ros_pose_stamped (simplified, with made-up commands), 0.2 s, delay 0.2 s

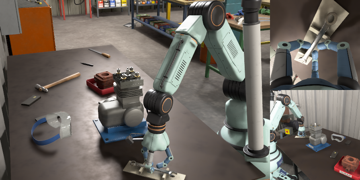R 217 404 16, 1 10 -100, -5 -99 -10, 19, tips 0 -21 133, 14 8 132, -14 8 132. Base. Camera -22 1242 711, 32 -86 -41, -94 -34 0
pose: {position: {x: 0.2175, y: 0.4042, z: 0.0159}, orientation: {x: -0.999, y: 0.025, z: -0.002, w: 0.048}}
gripper: {position: 0.0193}
thumb: {thumb_x: 0.0000, thumb_y: -0.0209, thumb_z: 0.1326}
index: {index_x: 0.0138, index_y: 0.0082, index_z: 0.1320}
middle: {middle_x: -0.0139, middle_y: 0.0082, middle_z: 0.1319}
base: {forward: 0.0000, left: 0.0000, turn_left: 0.000}

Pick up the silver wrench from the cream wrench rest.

gripper: {position: 0.0294}
thumb: {thumb_x: 0.0000, thumb_y: -0.0224, thumb_z: 0.1326}
index: {index_x: 0.0193, index_y: 0.0108, index_z: 0.1326}
middle: {middle_x: -0.0198, middle_y: 0.0111, middle_z: 0.1325}
base: {forward: 0.0002, left: 0.0000, turn_left: -0.001}
